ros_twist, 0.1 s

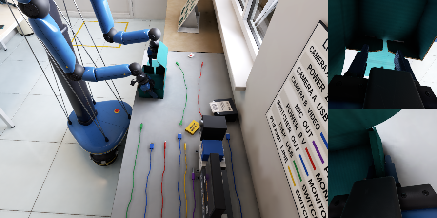R 515 -16 767, 47 12 -87, 23 -97 0, 13. L 442 201 827, 1 0 -100, -97 -23 -1, 55. Base. Camera 860 -898 1720, -20 63 -75, 95 32 1

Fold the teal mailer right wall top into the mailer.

right_twist: {linear: {x: 0.000, y: 0.000, z: 0.000}, angular: {x: 0.00, y: 0.00, z: 0.00}}
right_gripper: {position: 0.004}
left_twist: {linear: {x: -0.023, y: 0.080, z: 0.095}, angular: {x: 0.07, y: -0.27, z: 0.00}}
left_gripper: {position: 0.056}
cmd_vel: {linear: {x: 0.000, y: 0.000}, angular: {z: 0.00}}
